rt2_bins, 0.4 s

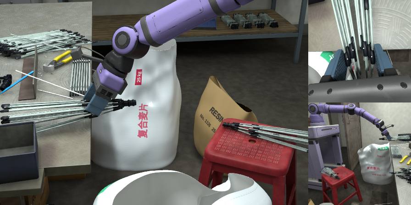R 1141 -48 764, 55 7 -83, 12 -99 0, 53. Camera 1104 1006 1299, -10 -88 -46, -99 12 0

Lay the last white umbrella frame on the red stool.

0 123 127 129 128 128 128 139
